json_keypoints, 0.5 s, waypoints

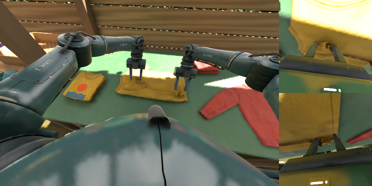R 485 -182 35, -53 1 -85, -1 -100 0, 48. L 531 100 34, -34 1 -94, -1 -100 0, 51. Base. Head 9 54. Camera 101 11 476, 58 9 -81, 15 -99 0
{"right": {"points": [548.9, -183.4, 136.1, 485.4, -148.1, 34.6, 484.5, -216.1, 34.4]}, "left": {"points": [571.1, 99.5, 147.4, 530.3, 65.0, 34.3, 531.1, 135.8, 34.6]}, "base": [0.0, 0.0, 0.000], "head": [0.150, 0.948]}

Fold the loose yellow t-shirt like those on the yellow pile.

{"right": {"points": [552.8, -187.6, 188.3, 523.8, -152.8, 72.1, 522.9, -220.8, 71.9]}, "left": {"points": [575.1, 99.9, 186.9, 558.4, 66.4, 67.9, 559.2, 134.3, 68.0]}, "base": [-0.2, -0.2, 0.000], "head": [0.149, 0.947]}
